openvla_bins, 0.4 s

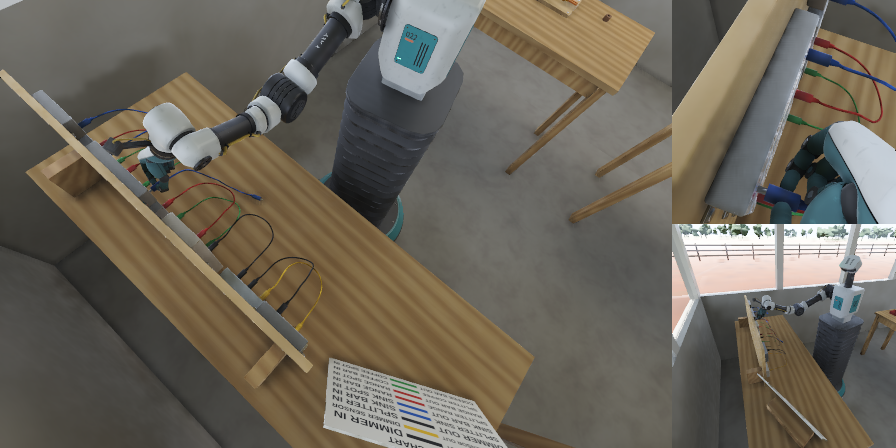R -442 -88 798, -12 78 61, -72 -49 49, 3, tips 18 34 106, 19 58 108, 7 46 62, -10 43 56, -22 41 51. Base. Camera 1009, 11 -38 -92

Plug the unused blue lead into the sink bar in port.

127 130 127 128 129 129 0 128 130 127 128 125 126 128 128 128 128 128 128 128 128 128 128 128 128
